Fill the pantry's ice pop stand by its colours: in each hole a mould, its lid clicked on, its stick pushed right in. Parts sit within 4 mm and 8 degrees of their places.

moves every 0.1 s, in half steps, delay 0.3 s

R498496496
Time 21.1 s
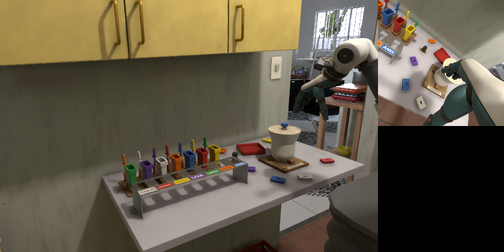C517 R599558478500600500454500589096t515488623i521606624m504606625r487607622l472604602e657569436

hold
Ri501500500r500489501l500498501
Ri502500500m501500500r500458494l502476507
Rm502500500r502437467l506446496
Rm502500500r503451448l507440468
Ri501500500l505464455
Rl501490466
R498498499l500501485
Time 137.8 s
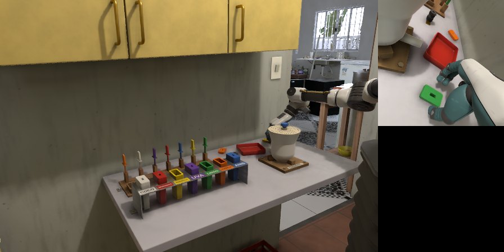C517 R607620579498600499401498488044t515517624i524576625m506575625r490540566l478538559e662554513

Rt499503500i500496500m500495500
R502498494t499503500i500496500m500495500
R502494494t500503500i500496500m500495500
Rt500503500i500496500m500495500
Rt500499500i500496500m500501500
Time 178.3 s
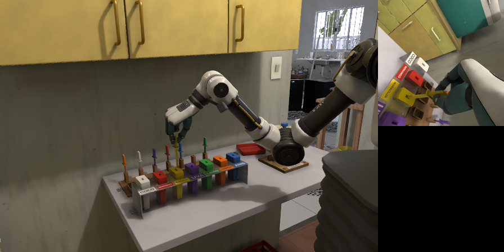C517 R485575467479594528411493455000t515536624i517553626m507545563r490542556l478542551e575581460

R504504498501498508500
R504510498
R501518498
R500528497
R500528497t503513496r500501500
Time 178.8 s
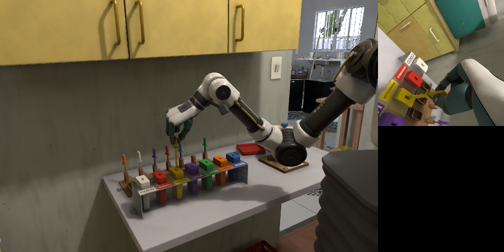C517 R485576467475593528412490454000t515536624i517553626m507545563r490542556l478542551e579582462

R503518497
hold
hold
hold
R500508500
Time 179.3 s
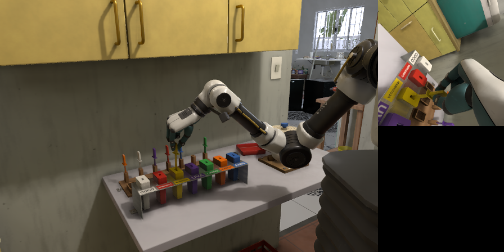C517 R485581467475593528412489454000t515536624i517553625m507545563r490543556l478542551e581584461

R500520500
R500534500
R498542499500502500500
R498548499
R500550500
R501548498
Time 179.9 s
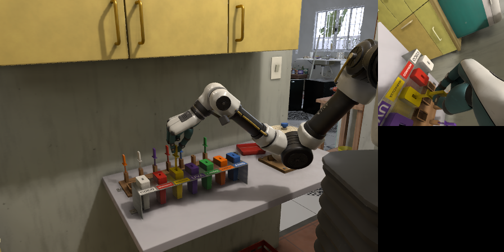C517 R485586467474593528412489455000t515536624i517553625m507545563r490543556l478542551e583585460

R501544498
R500536497t504514496
R501528498
hold
R501516498
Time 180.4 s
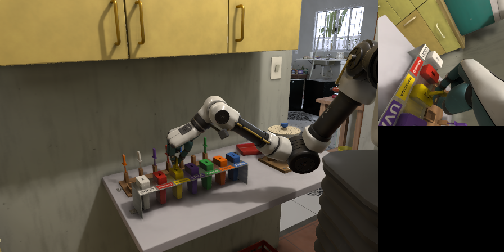C517 R484596467474593528411489455000t515536624i517553625m507545563r490543556l478542551e587587458

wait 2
R500510500t503506498i501493498
R500506500t501500500i500499500
R500500500t500498500i500502500
R500494500t500496500i500504499
R501480498t500489500i499512499m500500502r500499502l500499501
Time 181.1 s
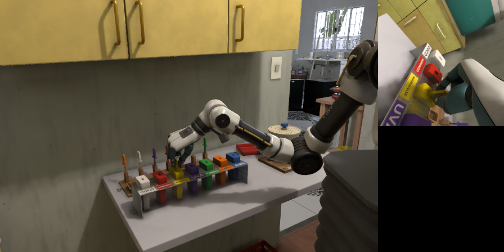C517 R485596467474592528411489455000t515537624i517554626m507545563r490543556l478542551e588588458

R500458500t500488500i498515499m500497504r500498504l501497503
R495432509t500494500i498509500m500499504r500499503l501498505
R487420525i499503500m500499507r500499506
R471434554500500497500m500500506l500500502
R457460579m500500505r500499505l500500502
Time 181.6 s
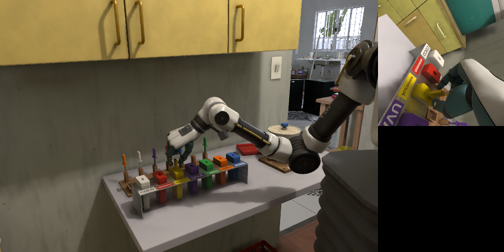C517 R484592468475593528411489455016t515525624i515568625m507543566r490541559l479539553e585586460

R449494595r500500502
R447514597498500499500m500500502r500500502l500500502
R447528597
R449530595498500499500l501500502
R450532594
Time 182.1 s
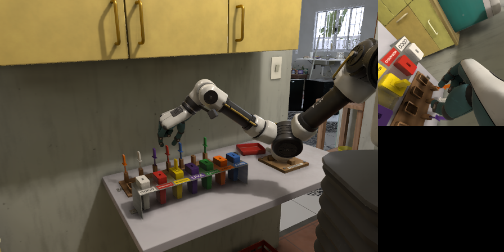C517 R475582484476593527411491455016t515525624i515569625m507543573r490540565l478539557e575574471

R454530586
R463526568
R474518549
R488508524
R496500507
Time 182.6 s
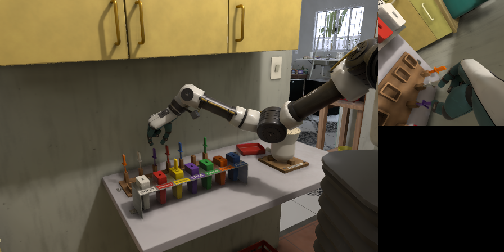C517 R463590506478594526411491455016t515525624i515569625m507543574r490540566l479539559e564562474

R501496498500498500500
hold
R503496497500500500500
R503508497t500504500i500496500
R503524497
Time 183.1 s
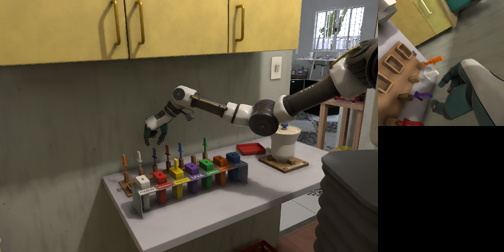C517 R461592512477594526411491455016t515525624i515569625m507543574r490540566l479539559e561559474

R504538498t500504500i500496500
R504540498t500503500i500496500
R503532497t500503500i500496500
R503518497t500503500i500496500
R503508497t500503500i500496500
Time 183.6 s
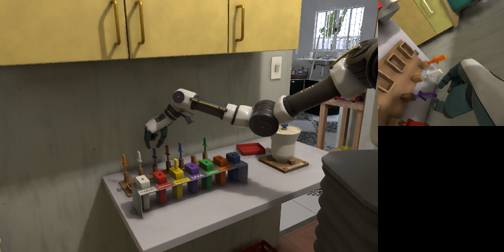C517 R461598512478594526411491455010t515530624i515565625m507543574r490540566l479539559e561561473

R504498498t500503500i500496500
R503494497t500503500i501496500
Rt500503500i501495500
Rt500503500i501495500
Rt500504500i500495500
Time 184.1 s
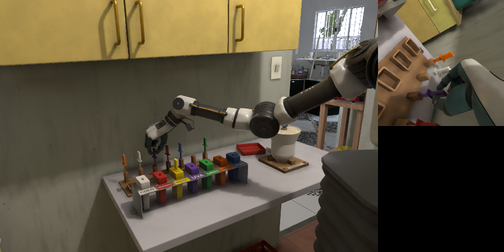C517 R461602512477594526411491455002t515534624i516559625m507543574r490540566l479539559e561561472

R503486497t500503499i500497499r500500499
R504472498t501508497i501492496m500500498r500500497l500501498
R503446500t502513495i503487494m500500497l500500497
R503418500m500500497r500500497l501500497
R509402489t501513495i502487495m500500497r500500497l501500498
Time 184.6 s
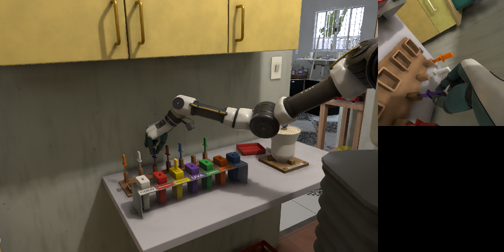C517 R461601511478594526411491455000t515536624i516555626m507543574r490540566l479539559e561561473

R523404475t501513496m500500497r500500497l501501498
R544422456m500500497r500500497l500500498
R564440439500498500500
R577460424m500500497r500500497l500500498
R582470418
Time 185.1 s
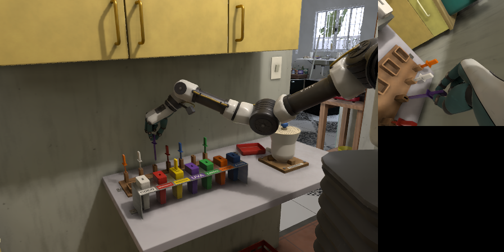C517 R463582509477594526411491455000t515537624i516555625m507543569r490540561l479540555e564561476

R585478415500498497500m500500497r500501498l500501498
R585484415
R582490415500498497500
R579496418m500501499r499501499l500501499
R570500429500500497500
